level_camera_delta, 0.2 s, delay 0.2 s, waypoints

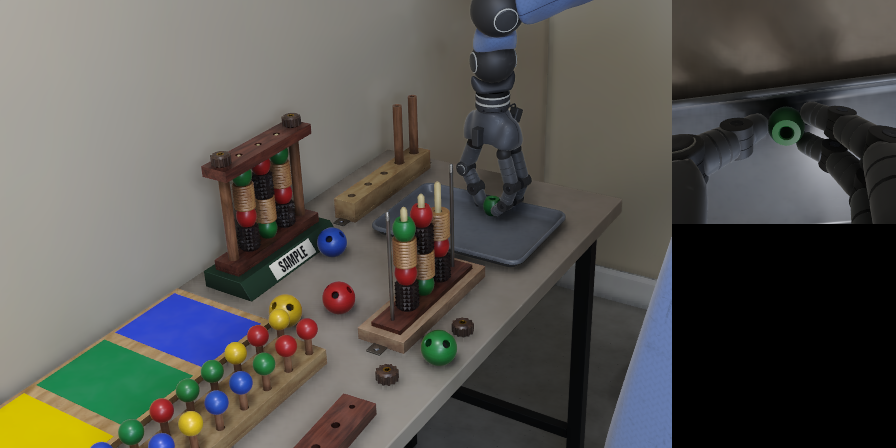R 230 808 1621, -1 100 0, 70 0 -71, 26, tips 0 -25 177, 15 23 178, -15 23 178. Base. Camera 840, -3 46 89, 100 7 0

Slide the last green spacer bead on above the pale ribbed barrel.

R500498500500500500483t500507497i500497499m500495498 B499501500
